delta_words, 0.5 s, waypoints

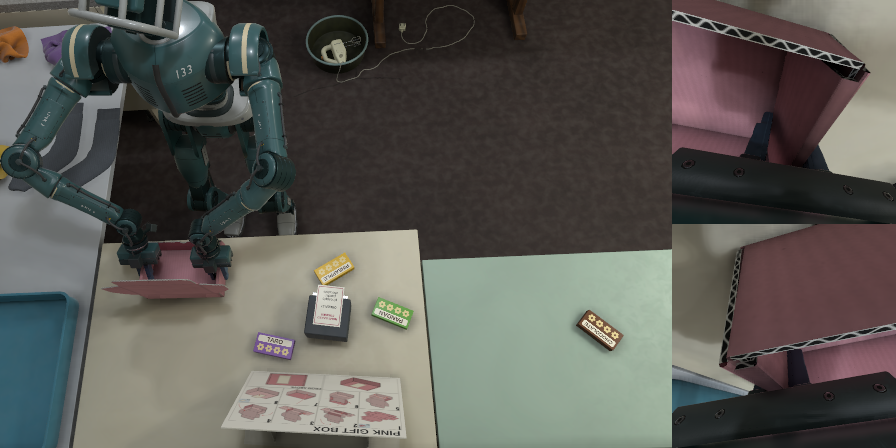R -655 1489 422, 0 84 -55, 100 1 1, 9. L -435 1489 429, 1 95 -31, 100 -1 2, 28. Base. Camera 1512, -5 93 37, 100 5 0

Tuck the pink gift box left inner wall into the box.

R down 2 away 1 tipaway 0 close 9 L right 9 down 4 near 1 tipnear 4 ccw 1 close 16 B500500500
